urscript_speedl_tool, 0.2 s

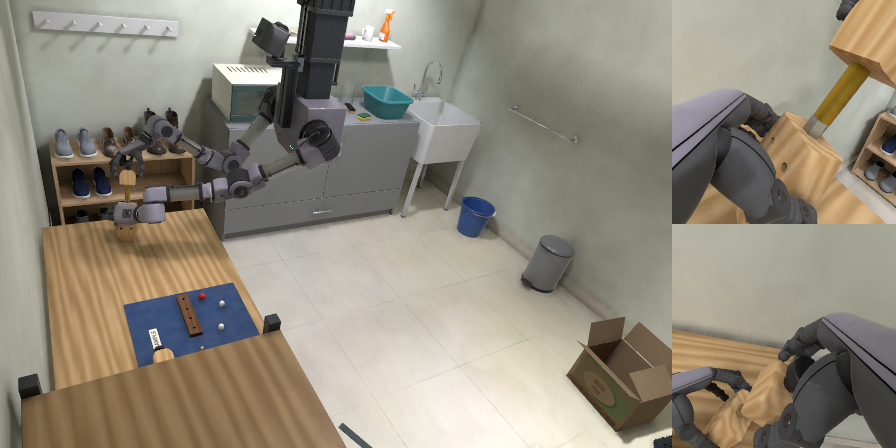R -644 950 1606, 7 91 -42, -95 -6 -29, 74, tips 15 2 124, 25 91 125, 5 91 125, -11 40 66, -27 38 59. L -632 1091 1540, -23 69 69, 97 15 18, 75, tips 16 -1 124, 25 -91 126, 5 -91 125, -15 -92 121, -34 -75 112. Base. Camera 1200, 10 54 84, 98 -18 0

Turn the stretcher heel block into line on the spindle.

speedl(in_tool([0.001, 0.001, -0.004, 0.02, 0.00, -0.05]), a=5) # right
rq_move(79) # right
set_thumb([-0.001, 0.028, 0.000]) # right
set_index([-0.001, -0.026, 0.000]) # right
set_middle([0.000, -0.027, 0.000]) # right
set_ring([0.000, 0.000, 0.000]) # right
set_little([0.000, 0.000, 0.000]) # right
speedl(in_tool([0.000, 0.000, 0.000, 0.00, 0.00, 0.00]), a=5) # left
rq_move(94) # left
set_thumb([0.000, 0.000, 0.000]) # left
set_index([0.000, 0.000, 0.000]) # left
set_middle([0.000, 0.000, 0.000]) # left
set_ring([0.000, 0.000, 0.000]) # left
set_little([0.000, 0.000, 0.000]) # left
set_base([0.000, 0.000, 0.00])
